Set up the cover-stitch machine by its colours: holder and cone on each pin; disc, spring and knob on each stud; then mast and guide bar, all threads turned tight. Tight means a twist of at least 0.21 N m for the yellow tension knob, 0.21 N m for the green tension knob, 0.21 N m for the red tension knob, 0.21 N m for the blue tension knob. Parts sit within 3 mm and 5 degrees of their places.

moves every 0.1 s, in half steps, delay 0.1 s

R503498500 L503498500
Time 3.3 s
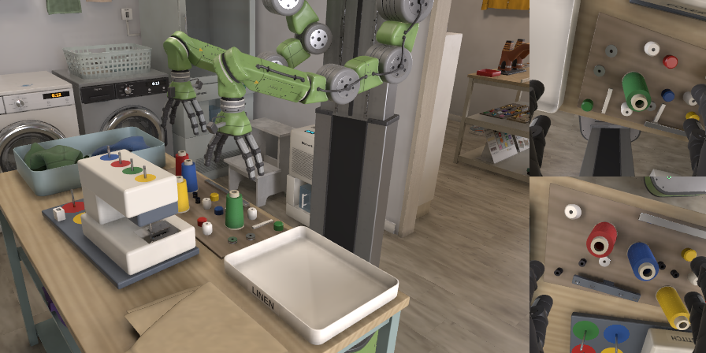C523 R431608610500600500581500441126t518426647i518574647m482574647r482426647e503562632 L478608521500600500419500559126t518574647i518426647m482426647r482574647e546560554

R505498494t500506500i500494500m500494500r500506500 L512498494500498500500
R511500483t500512500i500489500m500489500r500511500 L529496485500494500500
R517502465t500511500i500489500m500489500r500511500 L559496467500486500500
R522502449t500509499i500490499m500490499r500510499 L591494449500478500500
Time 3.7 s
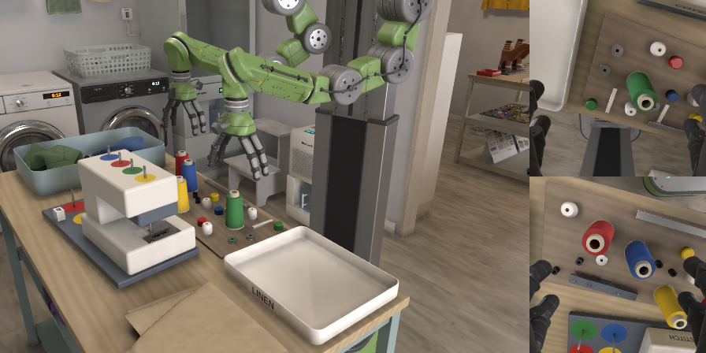C523 R433608606500600500581500441110t518437647i518563647m482563647r482437647e504563631 L484607517500600500416500555126t518574647i518426647m482426647r482574647e550561553

R526500431500496500500t500506500i500489500m500489500r500511500 L622494428500470500500
R529502417500490500500t500505500i500489500m500489500r500511500 L644494412500462500500
R531504408499484502500t500505500i500488500m500488500r500512500 L666494407500454500500
R531502405497476500500t500507500i500489500m500489500r500511500 L688494408501446498500
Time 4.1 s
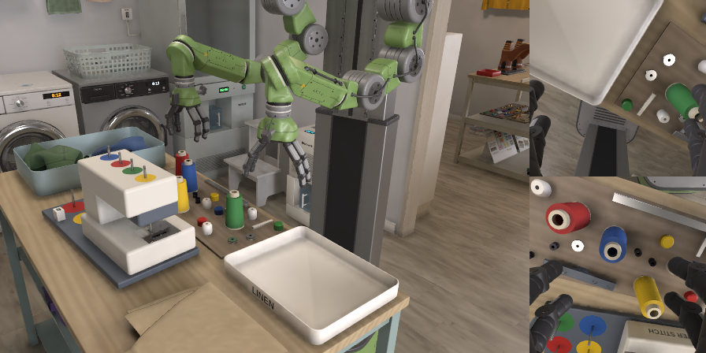C523 R439609588500600501585501447089t518445647i518550647m482550647r482450647e502564628 L514606500499600500404499530126t518574647i518426647m482426647r482574647e568564552

R534502405498468499500t500508500i500489500m500489500r500511500 L699494417500442497500
R532502406498462499500t500508500i500488500m500488500r500512500 L698496428500442497500
R538504413497460500500t500509500i500488500m500488500r500512500 L694498436500442497500
R547506420497462500500t500509500i500488500m500488500r500512500 L691498443501442496500
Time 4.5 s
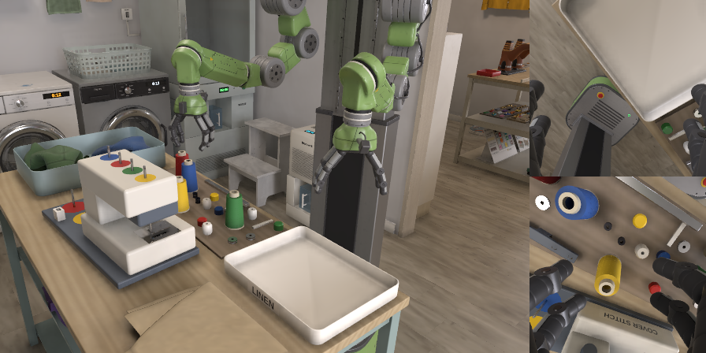C523 R446610568500600501596500471064t518455647i518536647m482536647r482464647e499564621 L557605484498600500401498486126t518574647i518426647m482426647r482574647e583565553

R554508438497466500500t500509500i500488500m500488500r500512500 L694498459501442496500
R558508461498470499500t500511500i500487500m500487500r500513500 L698500477500442497500
R564510489498470499500t500512500i500488500m500488500r500512500 L700500501500442497500
R570510514497470500500t500512500i500494500m500494500r500506500 L699500521500442497500
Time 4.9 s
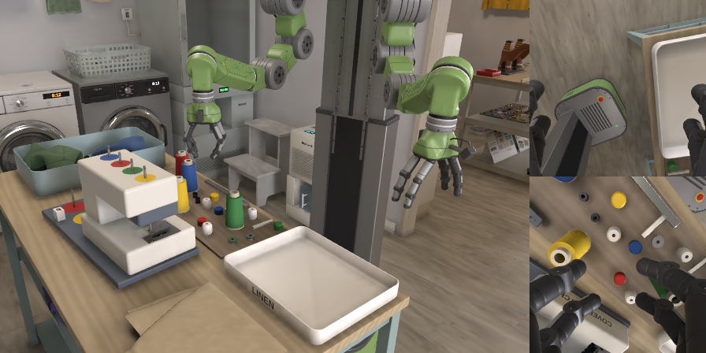C523 R457612558500600501600500492040t518467647i518523647m482523647r482477647e500565619 L594605478498600501413499450126t518574647i518426647m482426647r482574647e591564552

R573512539499466502500t500512500i500496500m500496500r500504500 L694500544500442497500
R574514558500462500500t500504499i500493498m500493498r500507498e549498571 L686498564501442496500
R570514570500462497500t500514495i500477491m500477491r500523491 L680498584501440496500
R566514574500464497500t500505500i500501500m500501500r500499500 L669500601501442496500
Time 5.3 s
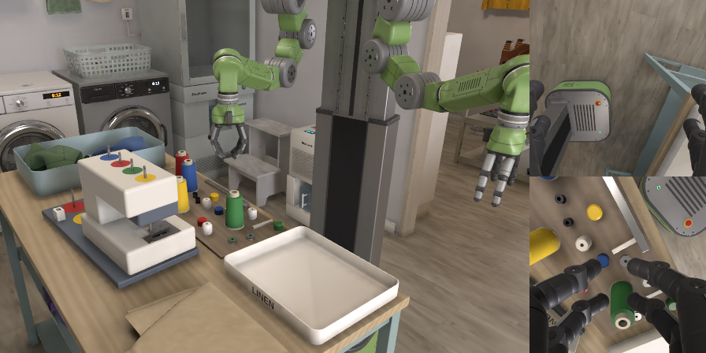C523 R475615569500600500597500522013t518481645i518510644m482510644r482490644e512566636 L640605491498600500448499415126t518574647i518426647m482426647r482574647e603563555

R566516574501468498500t500508498i500493497m500493497r500507497e543506582 L648500610501446496500
R565514573501476498500t500497502i500512504m500510503r500490503 L624498611501450498500
R558512568501486498500 L594500604501458498500
R550510559501492498500 L571498588502468497500
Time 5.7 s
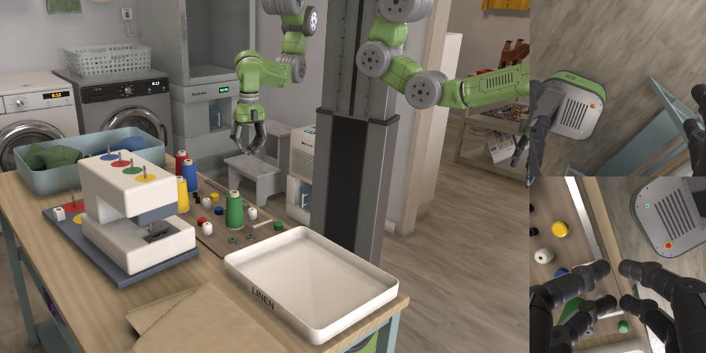C523 R488617583500600499592500539010t518485645i518511645m482511645r482489645e519566650 L665605512498600499479499402126t518574647i518426647m482426647r482574647e609564559

R537510544t500499501i500503501 L546500564502478497500
R525508530 L528500542501486498500
R513504515 L511500521501492498500
Re498538503 L502498507
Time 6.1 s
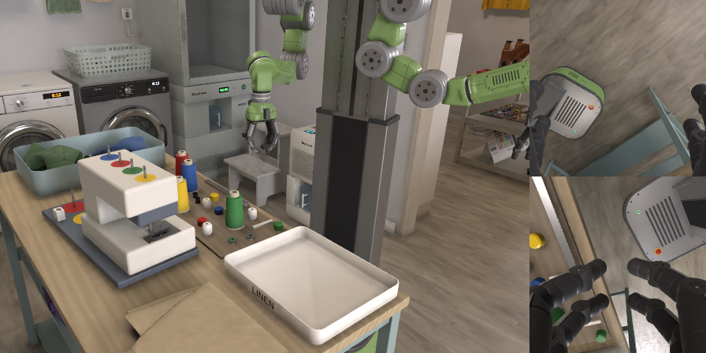C523 R496619592500600500591500542018t518483647i518517647m482517646r482483646e523566663 L675605525499600500495500400126t518574647i518426647m482426647r482574647e612564563

Re498538496
R497500500500500500500
hold
hold
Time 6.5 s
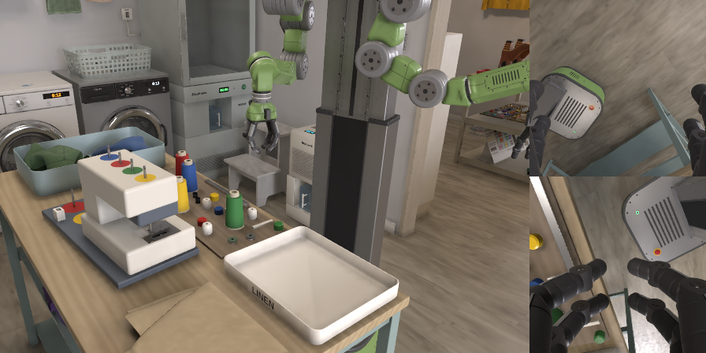C523 R495619592500600500591500542018t518483647i518517647m482517646r482483646e523566663 L675605525500600500495500400126t518574647i518426647m482426647r482574647e612564563

hold
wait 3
B500499499
L499498502 B503493496
B507483491
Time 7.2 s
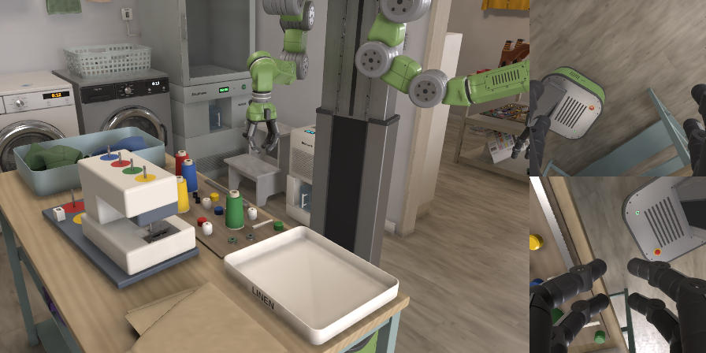C523 R495619593500600500591500541018t518483647i518517647m482517646r482483646e522566664 L674605525500600500494500400126t518574647i518426647m482426647r482574647e610564563

B512472484
B516462478
B520453473
B522447470
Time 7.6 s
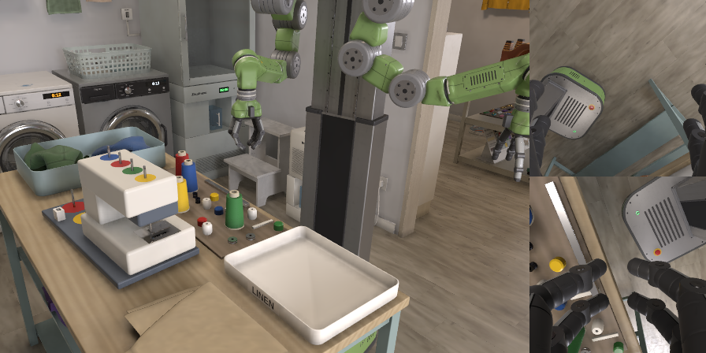C523 R480619600500600500593500536018t518483647i518517647m482517646r482483646e514566668 L655605523499600500489500401126t518574647i518426647m482426647r482574647e597564564

B523443467
B524440466
B524441466
B522444467
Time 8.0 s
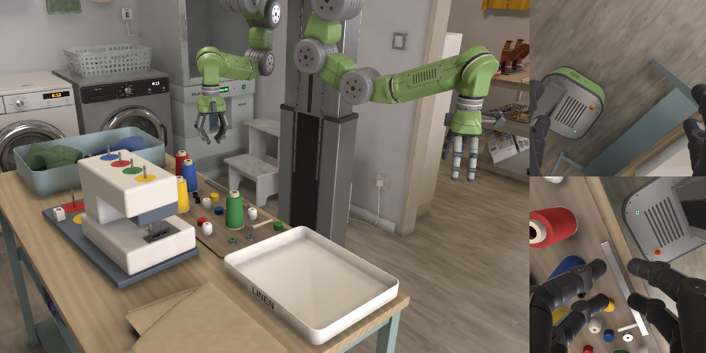C523 R447619618500600500597500526018t518483647i518517647m482517646r482483646e487566683 L613605521500600500478500402126t518574647i518426647m482426647r482574647e557564570

B520449470
B518454474
B516463479
B512473484
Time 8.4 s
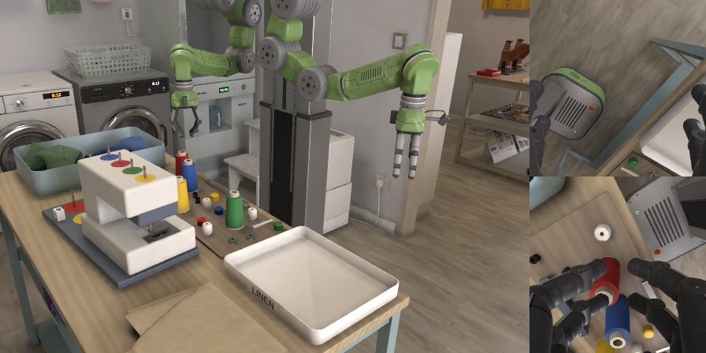C523 R426619633501600500598499518018t518483647i518517647m482517646r482483646e471566695 L583604524500600500470500405126t518574647i518426647m482426647r482574647e532564576

B507485490
hold
hold
hold
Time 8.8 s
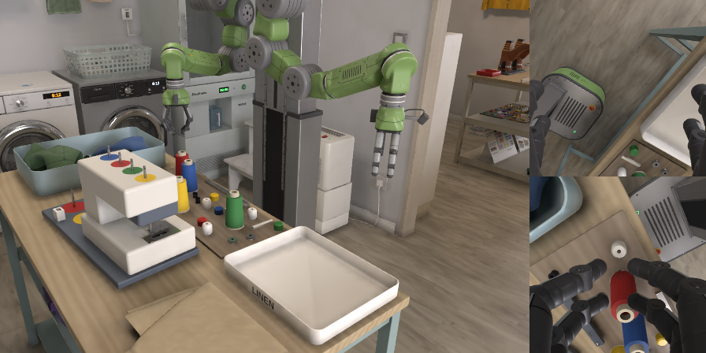C523 R423619636500600500599500516018t518483647i518517647m482517646r482483646e468566697 L577605524500600500468500405126t518574647i518426647m482426647r482574647e527564577

hold
hold
hold
R484522501
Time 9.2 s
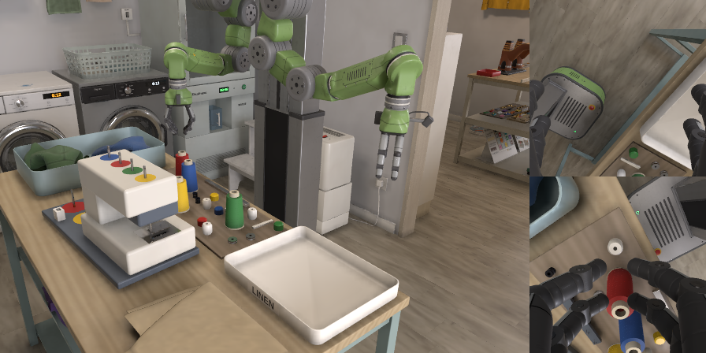C523 R423619636500600500599500516018t518483647i518517647m482517646r482483646e469566697 L578605524500600500468500405126t518574647i518426647m482426647r482574647e527564577

R484548495
R494578495500502500500
R501596498
R503584502500502500500
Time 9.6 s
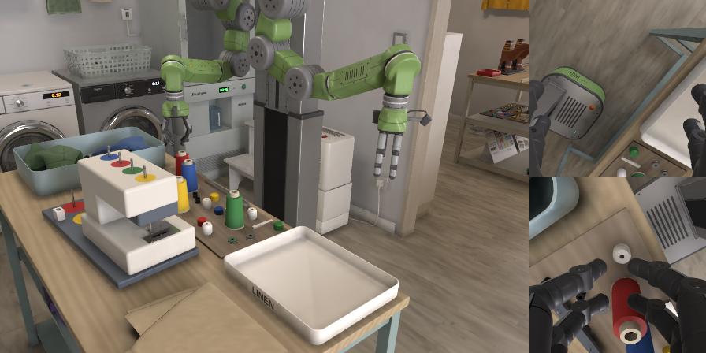C523 R421635635501600500599499515018t518483647i518517647m482517646r482483646e468572696 L578605524500600500468500405126t518574647i518426647m482426647r482574647e527564577

R504560505
R501532506
Re505532506
hold
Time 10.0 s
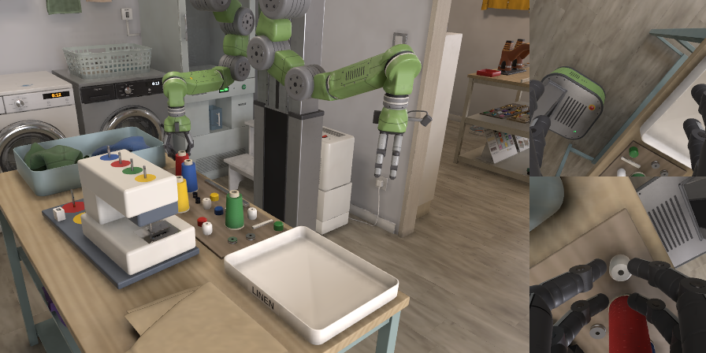C523 R421643636501600500599499514018t518483647i518517647m482517646r482483646e468574696 L578605524500600500468500405126t518574647i518426647m482426647r482574647e527564577

hold
R504514498
R508528496e496516505 Le500498500
R504536498
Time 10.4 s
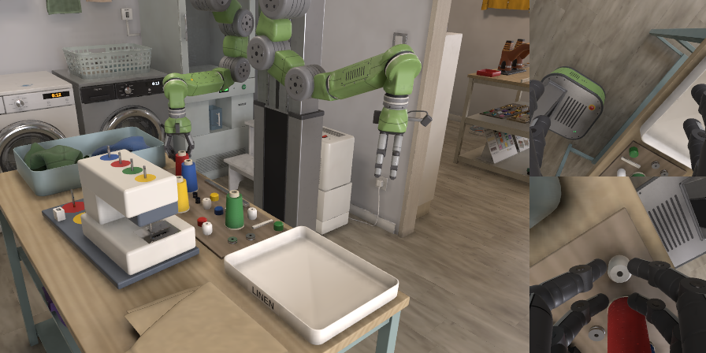C523 R423646635501600500599499514018t518483647i518517647m482517646r482483646e468577696 L578605524500600500468500405126t518574647i518426647m482426647r482574647e527564577

R500538500
R500532500
R500522500499500502500
hold
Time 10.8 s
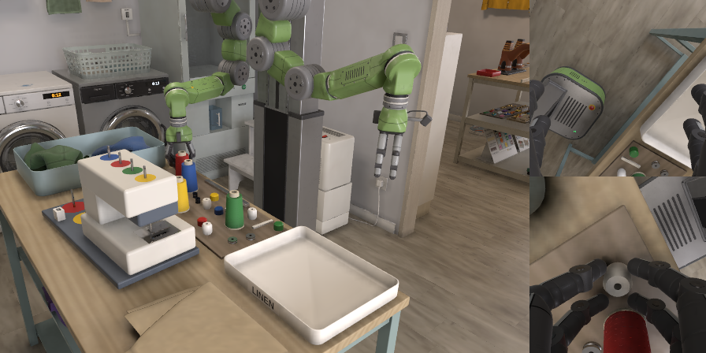C523 R423652635501600500599499514018t518483647i518517647m482517646r482483646e467579696 L578605524500600500468500405126t518574647i518426647m482426647r482574647e527564577

R499502502
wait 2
Rt500503500i500497500m500498500r500502500
Rt500505500i500495500m500496500r500504500
Rt500505500i500495500m500496500r500504500
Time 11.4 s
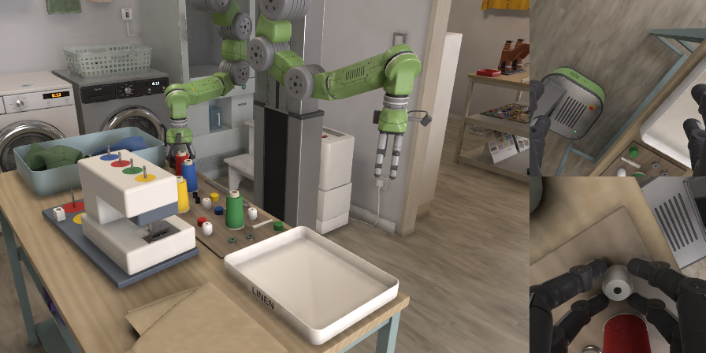C523 R423653635500600500599500514017t518484647i518516647m482517646r482483646e468579696 L578605524500600500468500405126t518574647i518426647m482426647r482574647e527564577

Rt500505500i500495500m500496500r500504500
Rt500505500i500495500m500496500r500504500
Rt500505500i500495500m500496500r500504500
Rt500505500i500494500m500495500r500505500
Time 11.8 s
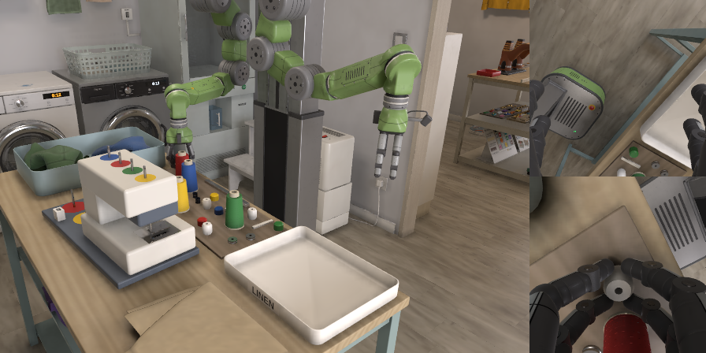C523 R423653635500600500599500514002t518491647i518509647m482511646r482489646e468579696 L578605524500600500468500405126t518574647i518426647m482426647r482574647e527564577

Rt500504500m500495500r500505500
Rm500495500r500505500
Rt500505498i500493497m500495498r500504498
Rt500510495i500485493m500488494r500512494
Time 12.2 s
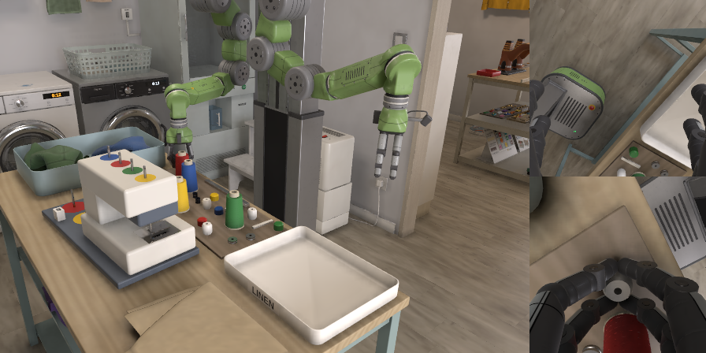C523 R423653635500600500599500514000t519494648i518507648m482508647r482493647e467579696 L578605524500600500468500405126t518574647i518426647m482426647r482574647e527564577

Rt500515492i500479489m500481490r500518490
R500498500t500514493i500479489m500481490r500519490
R500484500
R499466502
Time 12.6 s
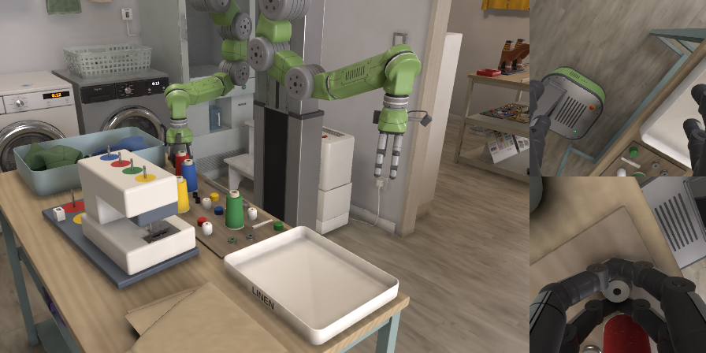C523 R423653635500600500599500514000t520497646i518503646m482502644r482497645e467579696 L578605524500600500468500405126t518574647i518426647m482426647r482574647e527564577

R494438498
R485416493
R469418484
R452430470
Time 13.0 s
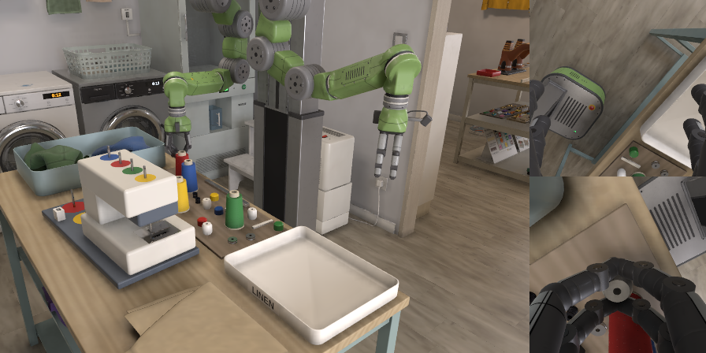C523 R420638634500600499599500514000t520498646i518504646m482502644r482497645e467576694 L578605524500600500468500405126t518574647i518426647m482426647r482574647e527564577

R434456451
R419482435
R413496417
R414498402
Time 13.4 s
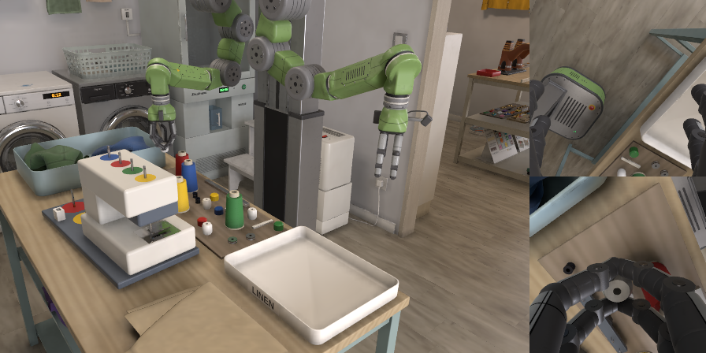C523 R408630624500600500599500514000t520498646i518504646m482502644r482497645e458578681 L578605524500600500468500405126t518574647i518426647m482426647r482574647e527564577

R418498393
R424498390499502502500
R428500388
R430502388
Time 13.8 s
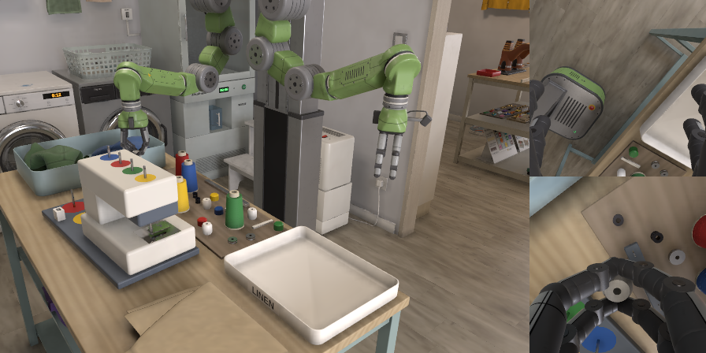C523 R388630598501600501599499513000t520498646i518504646m482502644r482497645e434577653 L578605523500600500468500405126t518574647i518426647m482426647r482574647e527564577

R435506394
R441510406
R457514431
R475516460
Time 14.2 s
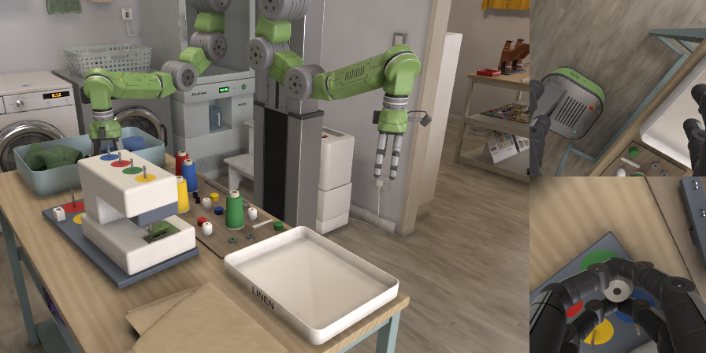C523 R374632575501600501599499513000t520498646i518504646m482502644r482497645e420570635 L577605523500600500468500405126t518574647i518426647m482426647r482574647e527564577

R491512483
hold
hold
hold
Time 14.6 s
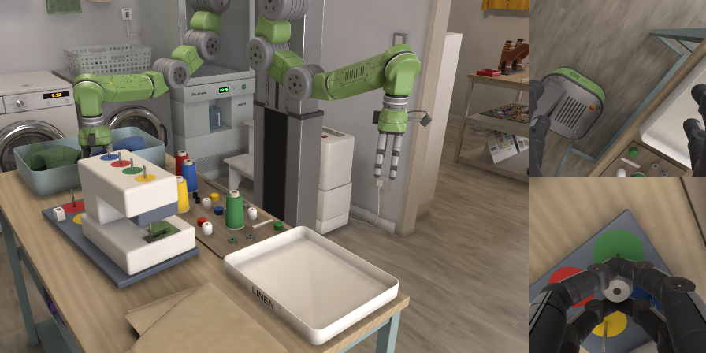C523 R372634572500600500599500513000t520498646i518504646m482502644r482496645e419569633 L578605524500600500468500405126t518574647i518426647m482426647r482574647e527564577

hold
hold
R500500503
R502500504
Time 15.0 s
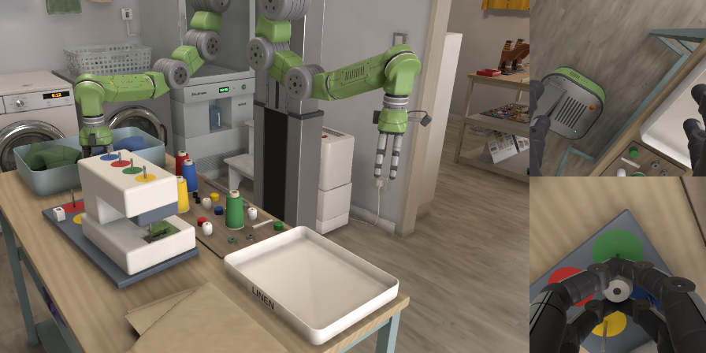C523 R372634571500600500599500513000t520498646i518504646m482502644r482497645e419569633 L578605523500600500468500405126t518574647i518426647m482426647r482574647e527564577

hold
hold
hold
hold
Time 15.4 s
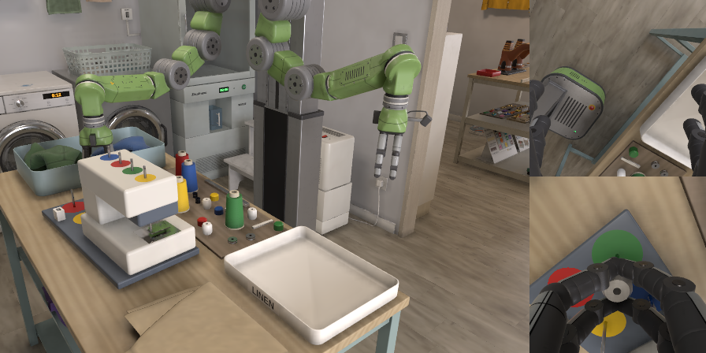C523 R373634572500600500599500513000t520498646i518504646m482502644r482497645e420570633 L578605524500600500468500405126t518574647i518426647m482426647r482574647e527564577

R500506503
R500514503
R500514503
R500512503
